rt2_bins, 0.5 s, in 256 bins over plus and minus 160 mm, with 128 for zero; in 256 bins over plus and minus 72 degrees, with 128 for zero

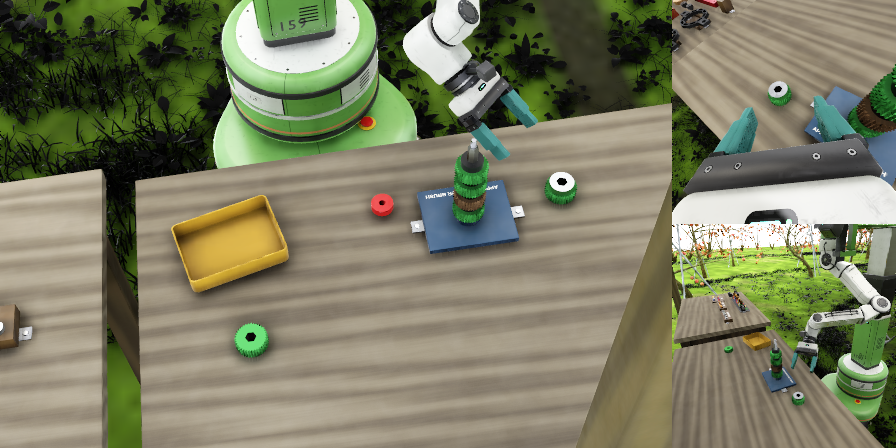R 699 304 109, 62 54 -57, 66 -75 0, 80. Base. Camera 1765 -123 1522, -56 5 -83, 18 98 -6

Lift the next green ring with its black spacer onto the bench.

0 136 49 161 128 129 117 38 128 128 128
